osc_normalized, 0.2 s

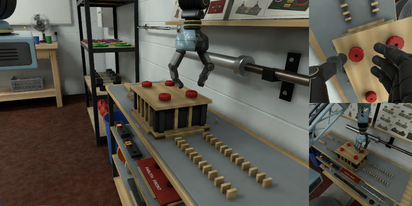R 665 -152 197, -3 -5 -100, -90 43 0, 55, tips 0 -42 176, 30 36 178, 0 37 178, -30 37 178. Camera 180 -799 389, 44 83 -33, 89 -47 1

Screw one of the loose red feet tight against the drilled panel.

[0.038, 0.002, -0.047, 0.051, -0.011, 0.484, 0.28, 0.000, -0.031, 0.011, 0.000, 0.033, 0.007, 0.000, 0.033, 0.007, 0.000, 0.033, 0.007]
